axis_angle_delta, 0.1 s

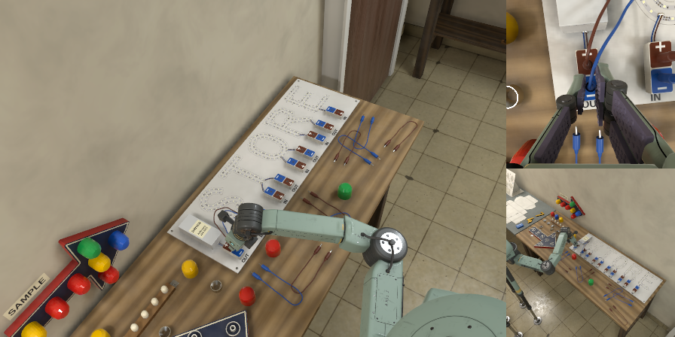R 752 -209 871, 35 -4 -93, -10 -99 0, 11. Base. Camera 240 278 2102, 40 -48 -78, -83 -55 -8

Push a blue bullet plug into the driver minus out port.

position: -0.2 0.1 0.0; rotation: -0.24 -0.97 0.00 2.2; gripper: 0.5
base: 0.0 0.0 0.0
